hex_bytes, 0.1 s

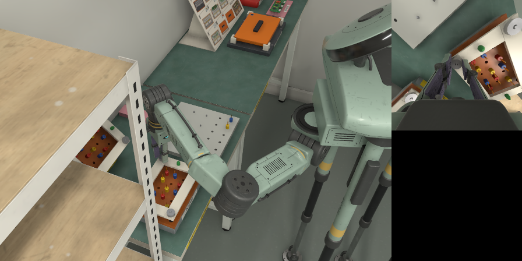R -114 1016 908, 0 100 0, 51 0 -86, 22. Base. Camera 1094, 0 71 71, 100 0 0

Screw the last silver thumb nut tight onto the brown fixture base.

80B8097FF8058025D7E52800800800
